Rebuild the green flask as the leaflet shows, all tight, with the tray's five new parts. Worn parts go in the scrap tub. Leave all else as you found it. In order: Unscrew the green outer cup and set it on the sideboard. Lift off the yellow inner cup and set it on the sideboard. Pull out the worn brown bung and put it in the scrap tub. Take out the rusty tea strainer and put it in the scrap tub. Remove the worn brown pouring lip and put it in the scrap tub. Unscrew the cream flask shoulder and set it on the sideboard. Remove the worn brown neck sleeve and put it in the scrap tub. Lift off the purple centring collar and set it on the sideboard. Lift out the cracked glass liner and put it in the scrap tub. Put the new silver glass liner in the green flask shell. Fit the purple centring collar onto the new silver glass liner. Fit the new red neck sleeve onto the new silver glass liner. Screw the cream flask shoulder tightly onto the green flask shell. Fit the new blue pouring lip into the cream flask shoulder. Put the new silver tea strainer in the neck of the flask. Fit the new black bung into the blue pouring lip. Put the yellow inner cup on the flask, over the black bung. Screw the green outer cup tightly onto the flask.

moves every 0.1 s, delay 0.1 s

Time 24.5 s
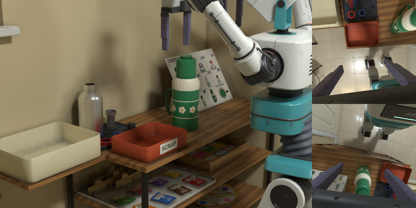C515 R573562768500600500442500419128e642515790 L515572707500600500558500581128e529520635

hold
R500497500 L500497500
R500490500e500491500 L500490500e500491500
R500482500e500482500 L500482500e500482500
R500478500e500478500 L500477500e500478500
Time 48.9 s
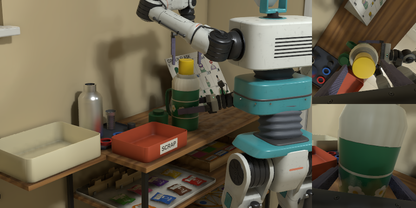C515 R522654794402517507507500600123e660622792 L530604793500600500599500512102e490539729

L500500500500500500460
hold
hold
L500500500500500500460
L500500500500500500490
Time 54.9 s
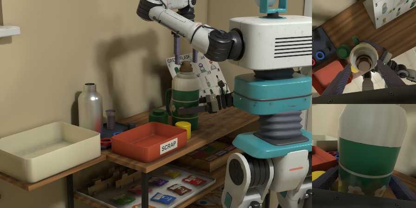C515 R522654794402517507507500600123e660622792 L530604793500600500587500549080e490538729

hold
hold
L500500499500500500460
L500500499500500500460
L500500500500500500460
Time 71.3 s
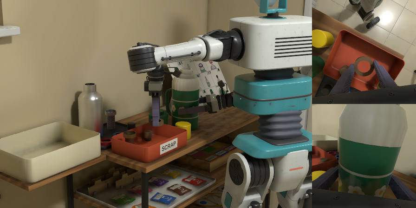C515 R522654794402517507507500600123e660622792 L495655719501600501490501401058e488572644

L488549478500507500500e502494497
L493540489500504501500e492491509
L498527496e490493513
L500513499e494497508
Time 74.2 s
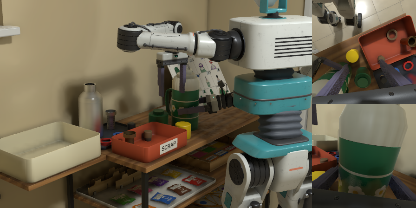C515 R522654793402517507507500600123e660622792 L515626755500600500416500446095e473561689

L526467548501523500500
L524469550500522500500
L521473553500519500500e522482552
L517479553501516500500e524485546
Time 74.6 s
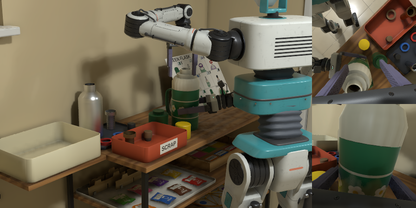C515 R522654793402517507507500600123e660622792 L527610779500600499402500480095e481550720

L511489543501512500500
L505500530501507500500
L501512516501503500500
L499521505
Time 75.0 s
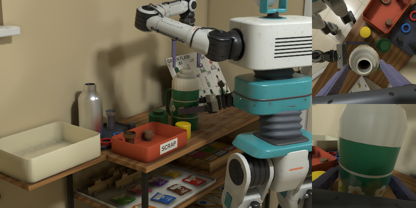C515 R522654794402517507507500600123e660622792 L530608793500600499400500492095e487548731

L499524500
L499522500501500500500
L500513500
hold
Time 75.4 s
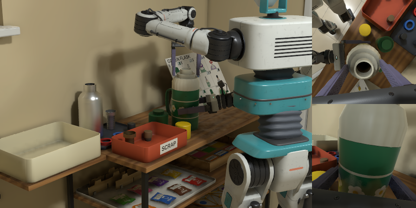C515 R522654794402517507507500600123e660622792 L530618793500600500400500493095e487553732

L500500500
hold
L500500500500500500460
L500500500500500500460
L500500500500500500460
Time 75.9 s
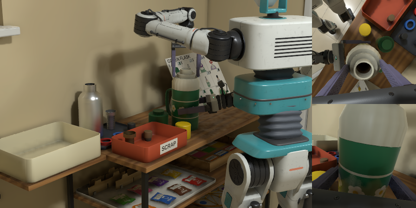C515 R522654794402517507507500600123e660622792 L530618793500600500400500493095e486554732

L500500500500500500460
L500500500500500500490
L500500500500500500490
L500500500500497500490
L500500500500485500500e500496499
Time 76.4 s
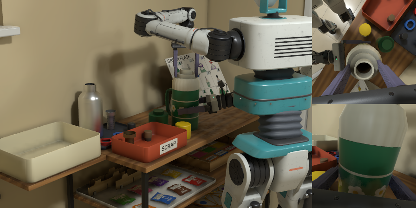C515 R522654793402517506506500600123e660622792 L530618793500600500400500492079e486554732

L500499500500469500500
L500499500500455500500
L500499500500446500500e501494499
L500499500500443500500
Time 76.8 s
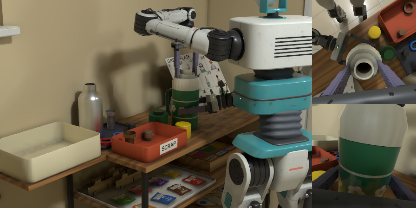C515 R522654793402517506506500600123e661622792 L530618793500600500416500445079e487553732

L500499500500443500500
L500499500500443500500e501493499
L500499500500443500500
L500499500500443500500
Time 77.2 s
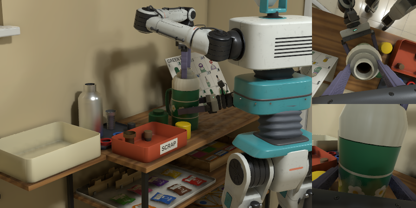C515 R522654793402517507507500600123e660622792 L530618793500600500488500401079e487550731

L500499500500443500500e502494500
L500499500499443500500
L500499500499443500500e503491500
L500499500499443500500
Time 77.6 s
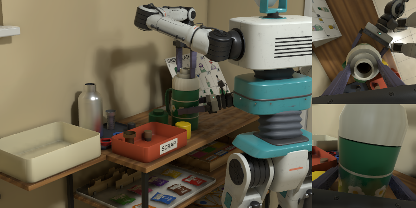C515 R522654793402517507507500600123e660622792 L530618793500600500575500434079e488546731

L500499500499444500500
L500499500499443500500e503492500
L500499500499443500500
L501499500500443500500e503491499
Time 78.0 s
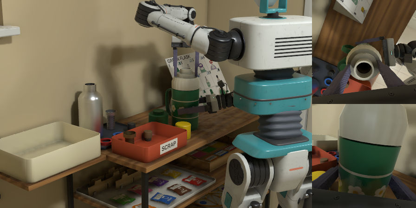C515 R522654793402517506507500600123e660622792 L530617793500600500599500513079e489543731

L500499500500443500500
L500499501500443500500e503491499
L500499501500443500500
L500499500500443500500e504490499
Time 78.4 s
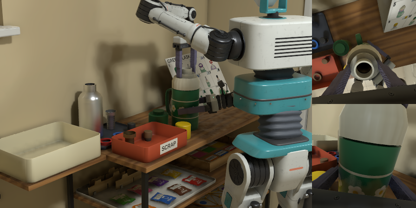C515 R522654793402517507507500600123e660622792 L530617793500600500563500577079e490541730

L500499500500443500500
L500499500500444500500
L500499500500445500500e505490499
L500499500500452500500
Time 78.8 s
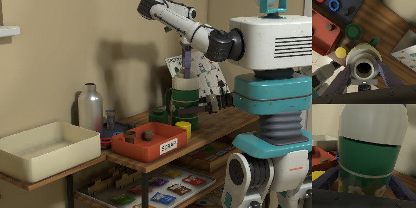C515 R522654793402517507507500600123e660622792 L530617793500600500484500599079e491537730

L500499500500462500500
L500499500500478500500
hold
hold
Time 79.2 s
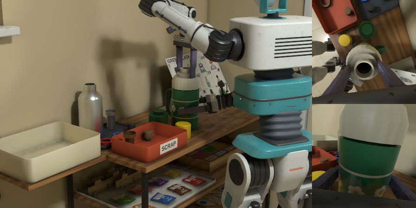C515 R522654793402517507507500600123e660622793 L530617793500600500441500581079e493534730

hold
L500499500500500500514
hold
hold
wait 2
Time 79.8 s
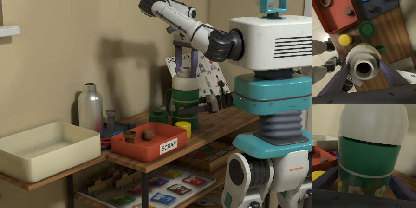C515 R522654793402517507507500600123e660622793 L530617793500600500441500581093e493534730

hold
L500500500500508500500
L500499500500523500500e499501500
L500498500500538500500
